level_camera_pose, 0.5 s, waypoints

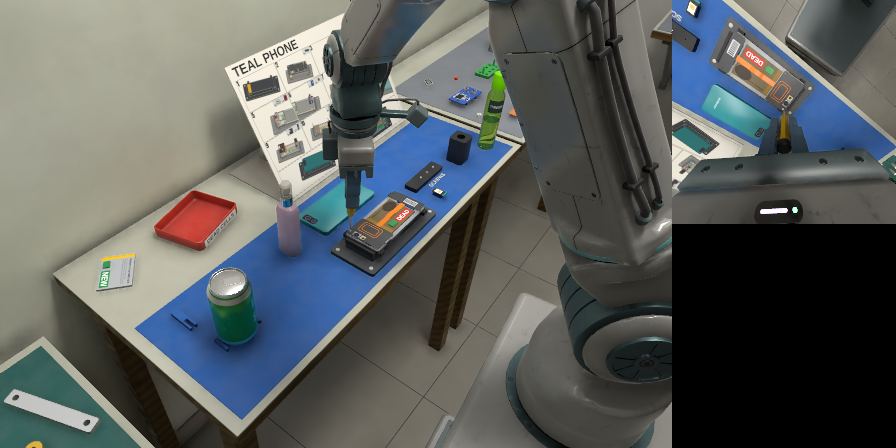R 25 508 636, -1 100 -2, 5 -2 -100, 14. Base. Camera 1359, 0 67 75, 100 0 0
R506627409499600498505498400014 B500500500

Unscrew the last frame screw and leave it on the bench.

R506627410500600499595500469000
